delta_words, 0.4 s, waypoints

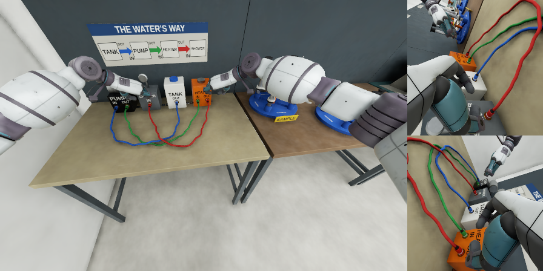R 58 385 709, -19 81 56, -98 -14 -14, 16, tips 24 33 133, 25 84 135, 9 54 93. L -340 385 652, -8 82 56, -99 0 -15, 16, tips 24 -33 133, 26 -84 135, 9 -54 93. Base. Camera 534, 0 72 70, 100 0 0

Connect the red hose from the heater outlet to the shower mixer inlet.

R right 2 up 4 near 3 tipaway 0 open 1t500499499i500500500m500500500 L left 1 up 3 near 3 tipaway 0 open 1t500500500i500500500m500500500 B500500500
